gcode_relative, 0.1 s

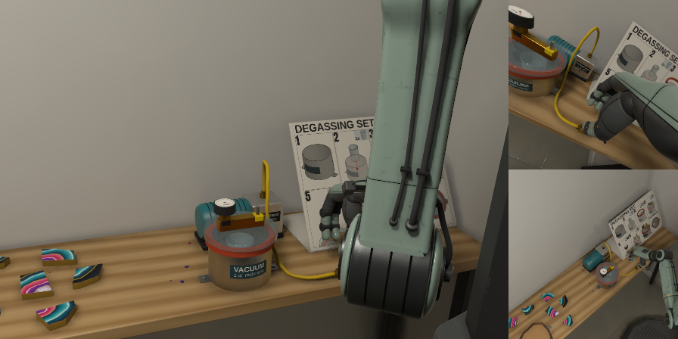R 406 -246 85, 9 8 -99, 95 -29 7, 38, tips 20 27 148, 31 84 150, 7 85 150, -13 48 80. Camera -235 414 578, 77 -53 -36, -56 -83 3

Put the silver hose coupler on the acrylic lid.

G91 G1 X-3.7 Y-3.6 Z-8.1 A-2.2 B1.0 C0.7 S36.3
M100 (thumb) -0.3 0.9 0.9
